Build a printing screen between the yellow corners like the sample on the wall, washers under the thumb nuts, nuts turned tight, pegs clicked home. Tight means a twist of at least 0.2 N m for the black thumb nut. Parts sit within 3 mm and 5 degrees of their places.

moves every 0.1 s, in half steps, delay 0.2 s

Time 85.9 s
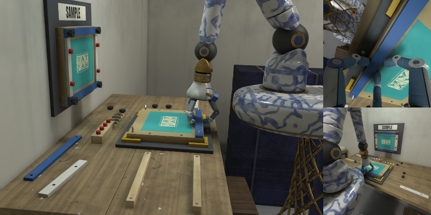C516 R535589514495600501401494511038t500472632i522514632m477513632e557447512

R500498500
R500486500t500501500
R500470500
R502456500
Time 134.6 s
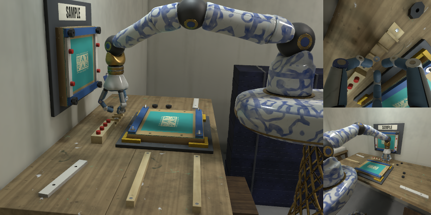C516 R461589539502600501600498504024t500480632i517510633m483510633e524497498

hold
hold
hold
R500514500
R502526500
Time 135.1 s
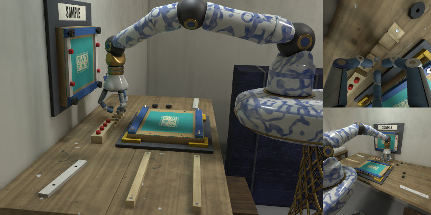C516 R461589539501600501600499504024t500480632i517510633m483510633e524496497

R502530500
R502524500
R500514500
hold
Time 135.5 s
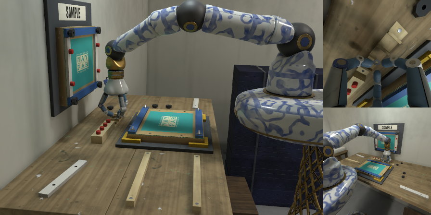C516 R461594539502600501600498504024t500480632i517510633m483510633e523499498

R500500500
hold
hold
R500500500
R500502500
hold
Rt500499501
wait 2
Rt500504501i495498500m505497500
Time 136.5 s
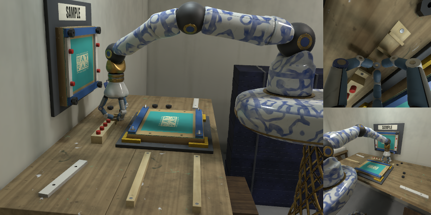C516 R461596539501600501600499504024t500480632i517510633m483510633e523500498

hold
Rt500504501i495497500
Rt500504501i496497500m505497500
Ri496497500m505497500
Rt500501501i498499500m502498500
